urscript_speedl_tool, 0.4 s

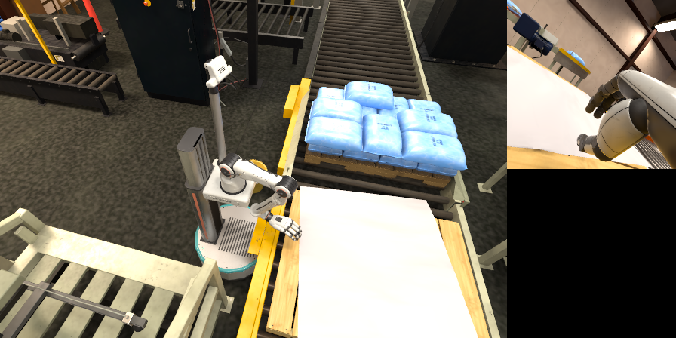R 262 1620 827, 56 76 -32, 67 -65 -37, 47, tips 21 33 176, 30 101 178, 5 101 178, -18 102 173, -39 104 155. Camera 2328, -1 76 65, 100 1 0

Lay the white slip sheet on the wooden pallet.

speedl(in_tool([0.005, 0.142, -0.107, -0.07, -0.01, 0.01]), a=5)
rq_move(146)
set_thumb([0.000, -0.011, 0.000])
set_index([0.000, 0.011, 0.000])
set_middle([0.000, 0.011, 0.000])
set_ring([0.000, 0.013, 0.000])
set_little([0.000, 0.012, 0.000])
